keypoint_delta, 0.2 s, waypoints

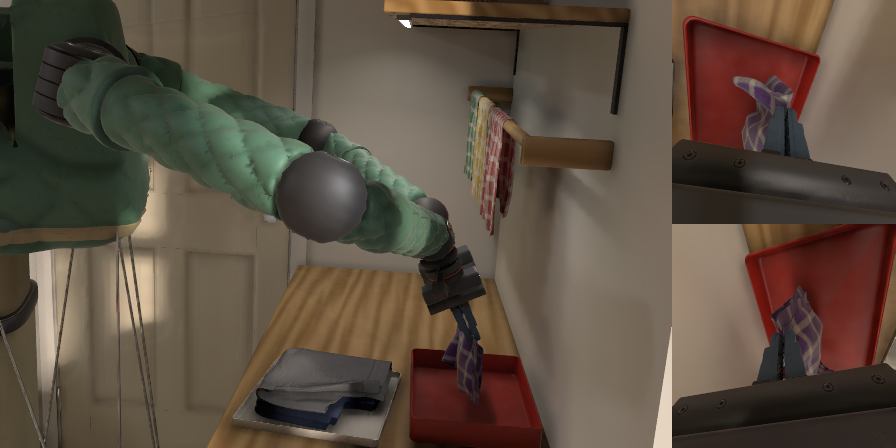R 284 549 1425, 44 90 -3, -90 44 5, 4. L 295 550 1586, 44 90 -2, 90 -44 -5, 2. Base. Camera 1529, 1 23 97, 100 -5 0

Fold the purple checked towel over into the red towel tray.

R508507496510494496502499498 L510506495511493496504499497 B500500500
